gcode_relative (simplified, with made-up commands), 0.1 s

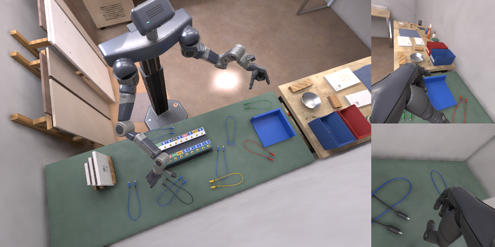R 638 -379 960, 0 0 -100, 35 -94 0, 14, tips 17 26 107, 17 67 108, 6 44 75, -10 40 66, -22 39 60. L 548 434 1274, 73 -22 -64, -29 -96 0, 72, tips 15 12 123, 16 -105 124, 6 -44 74, -10 -40 66, -22 -39 60. Base. Camera 765 -256 2131, -28 20 -94, 56 83 1

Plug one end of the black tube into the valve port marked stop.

T1 G91 G1 X8.8 Y3.8 Z-13.7 A0.0 B0.0 C0.4 S14.3
T2 G91 G1 X0.0 Y0.0 Z0.0 A0.0 B0.0 C0.0 S71.8
